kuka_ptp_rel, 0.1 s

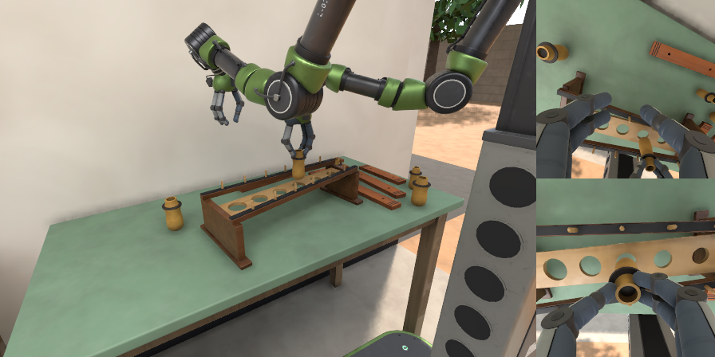R joints -44 14 92 32 -82 127, 412 175 219, 0 0 -100, 15 -99 0, 18, tips 0 -17 145, 12 17 146, -12 19 147. L joints 20 23 95 43 -110 110, 579 328 312, 0 0 -100, 37 -93 0, 32, tips 0 25 146, 12 -24 147, -12 -24 147. Torso joints 797. Base. Camera -305 623 475, 84 -40 -38, -45 -89 -4

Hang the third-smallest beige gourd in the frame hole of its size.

R: GRIP(2.8)
R: SET_thumb({thumb_x 0.0, thumb_y -2.5, thumb_z 1.5})
R: SET_index({index_x 0.0, index_y 2.2, index_z 1.3})
R: SET_middle({middle_x 0.0, middle_y 2.4, middle_z 1.0})
L: GRIP(31.9)
